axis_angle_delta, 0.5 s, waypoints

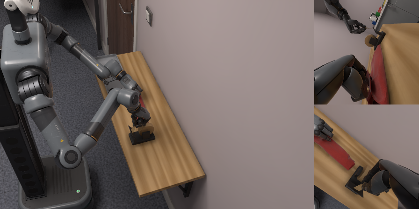R 491 -214 995, -28 -3 -96, 95 12 -28, 0, tips 17 39 124, 24 51 125, 6 49 126, -14 43 56. L 558 49 898, 58 -22 -78, -21 89 -41, 0, tips 23 -44 81, 23 -47 124, 6 -44 75, -13 -41 67. Base. Camera 254 -1188 2254, 22 63 -74, 97 -24 7

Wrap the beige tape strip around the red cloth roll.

right position: 0.4 -0.2 1.4; rotation: 0.12 -0.99 0.01 1.9; thumb: 0.1 1.3 -0.5; index: -0.1 -0.7 -0.2; middle: 0.0 -0.7 -0.4; ring: 0.0 0.0 0.0
left position: 0.0 0.0 0.0; thumb: 0.1 0.0 0.0; index: 0.0 0.0 0.0; middle: 0.0 0.0 0.1; ring: 0.0 0.0 0.0
base: 0.0 0.0 0.0
